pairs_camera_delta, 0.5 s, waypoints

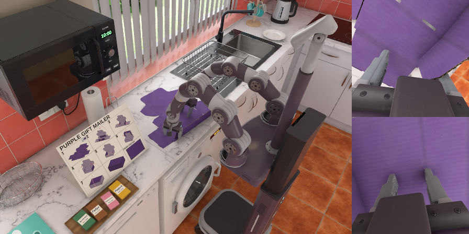R 59 -24 1784, -24 84 49, -71 -50 50, 55. L -19 103 1626, -2 61 79, 93 31 -21, 80. Base. Camera 2137, 2 -73 -69

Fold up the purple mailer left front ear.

R: position x=+2 y=+8 z=+5 rotation rx=-0.3 ry=-0.2 rz=-0.4 grip=+1 | L: position x=-23 y=-11 z=+15 rotation rx=+0.1 ry=-13.5 rz=-16.8 grip=-1 | base forward=+0 left=+0 turn_left=+0.0
